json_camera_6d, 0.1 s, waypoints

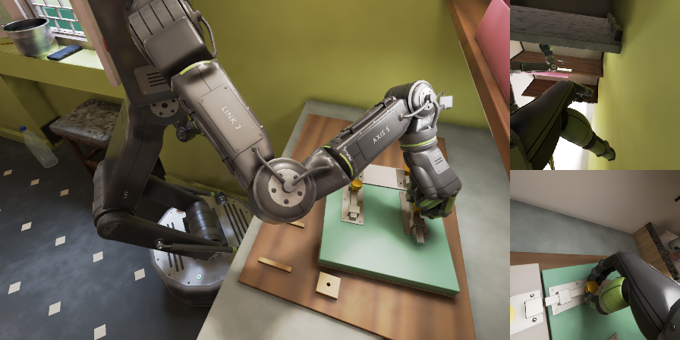R 349 70 561, 3 69 72, 53 60 -60, 19, tips 15 30 124, 24 64 125, 6 63 125, -10 43 56, -22 42 51. L -113 -273 1036, 44 -88 -18, -76 -47 45, 96, tips 15 12 123, 21 -106 124, 4 -106 125, -13 -107 122, -28 -104 102. Base. Camera 1344, -3 -70 -72
{"right": {"position": [0.349, 0.070, 0.561], "rotation": [0.850, -0.398, 0.345, 0.526, 0.602, -0.601], "gripper": 0.019, "thumb": [0.015, 0.030, 0.124], "index": [0.024, 0.064, 0.125], "middle": [0.006, 0.063, 0.125], "ring": [-0.010, 0.043, 0.056], "little": [-0.022, 0.042, 0.051]}, "left": {"position": [-0.113, -0.273, 1.036], "rotation": [0.483, 0.059, 0.874, -0.757, -0.474, 0.450], "gripper": 0.096, "thumb": [0.015, 0.012, 0.123], "index": [0.021, -0.106, 0.124], "middle": [0.004, -0.106, 0.125], "ring": [-0.013, -0.107, 0.122], "little": [-0.028, -0.104, 0.102]}, "base": [0.000, 0.000, 0.000]}

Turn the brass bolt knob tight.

{"right": {"position": [0.349, 0.070, 0.561], "rotation": [0.409, -0.666, 0.624, 0.912, 0.283, -0.296], "gripper": 0.034, "thumb": [0.015, 0.021, 0.124], "index": [0.024, 0.072, 0.125], "middle": [0.006, 0.072, 0.125], "ring": [-0.010, 0.042, 0.058], "little": [-0.022, 0.042, 0.053]}, "left": {"position": [-0.113, -0.273, 1.036], "rotation": [0.483, 0.059, 0.873, -0.757, -0.473, 0.451], "gripper": 0.096, "thumb": [0.015, 0.012, 0.123], "index": [0.021, -0.106, 0.124], "middle": [0.004, -0.106, 0.125], "ring": [-0.013, -0.107, 0.122], "little": [-0.028, -0.104, 0.102]}, "base": [0.000, 0.000, -0.001]}
